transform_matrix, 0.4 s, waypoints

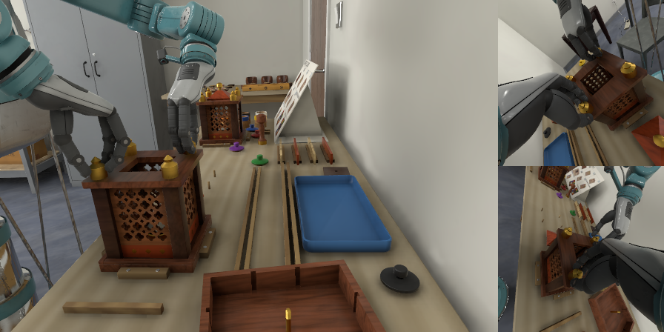R 316 -51 999, -1 0 -100, 67 74 -1, 16, tips 14 31 124, 25 62 125, 6 62 124. L 431 64 998, 0 2 -100, 4 100 2, 26, tips 15 -27 124, 25 -68 126, 6 -69 126. Base. Camera 590 -494 1153, -9 94 -34, 100 8 -5
right matrix: -0.741 0.671 -0.008 0.316 0.671 0.741 -0.001 -0.051 0.006 -0.006 -1.000 0.999; gripper: 0.016; thumb: 0.014 0.031 0.124; index: 0.025 0.062 0.125; middle: 0.006 0.062 0.124
left matrix: -0.999 0.044 -0.003 0.431 0.044 0.999 0.019 0.064 0.004 0.019 -1.000 0.998; gripper: 0.026; thumb: 0.015 -0.027 0.124; index: 0.025 -0.068 0.126; middle: 0.006 -0.069 0.126
base: 0.000 0.000 0.000

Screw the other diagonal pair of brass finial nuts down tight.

right matrix: -0.741 0.671 -0.008 0.316 0.671 0.741 -0.002 -0.051 0.005 -0.007 -1.000 0.999; gripper: 0.001; thumb: 0.020 0.049 0.118; index: 0.022 0.052 0.122; middle: 0.005 0.055 0.121
left matrix: -0.798 -0.602 -0.011 0.429 -0.602 0.798 0.006 0.062 0.005 0.011 -1.000 0.998; gripper: 0.027; thumb: 0.015 -0.026 0.124; middle: 0.006 -0.068 0.126
